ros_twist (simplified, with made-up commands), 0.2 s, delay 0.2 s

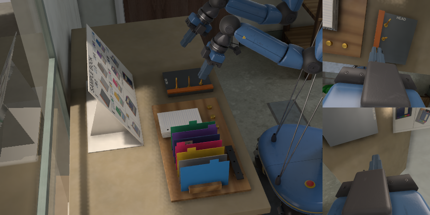R 604 -162 110, 64 6 -77, 77 1 64, 0. L 567 34 82, 43 0 -90, 0 -100 0, 3. Base. Camera 877 1413 1109, -8 -76 -64, -99 14 -5

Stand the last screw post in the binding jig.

right_twist: {linear: {x: 0.000, y: 0.000, z: 0.000}, angular: {x: 0.00, y: 0.00, z: 0.00}}
right_gripper: {position: 0.000}
left_twist: {linear: {x: -0.002, y: -0.030, z: -0.030}, angular: {x: 0.00, y: -0.03, z: 0.00}}
left_gripper: {position: 0.000}
cmd_vel: {linear: {x: 0.000, y: 0.000}, angular: {z: 0.00}}
